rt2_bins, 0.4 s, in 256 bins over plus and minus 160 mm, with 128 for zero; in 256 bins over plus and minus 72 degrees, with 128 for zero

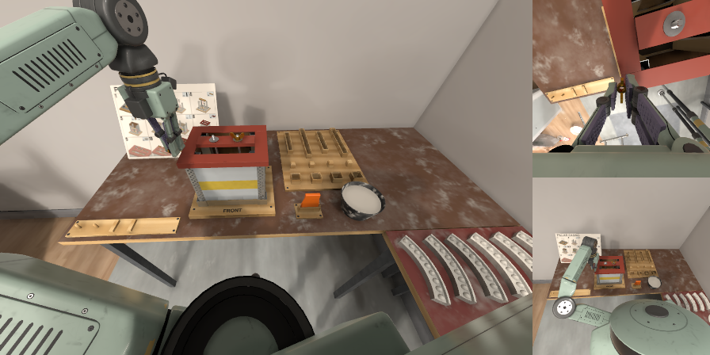R 660 94 249, 0 1 -100, -49 -87 -1, 13. Base. Head -17 47. Camera 232 -24 530, 65 -20 -73, -30 -95 0

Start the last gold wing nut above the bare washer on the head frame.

0 138 79 135 128 128 121 236 128 128 128 128 128
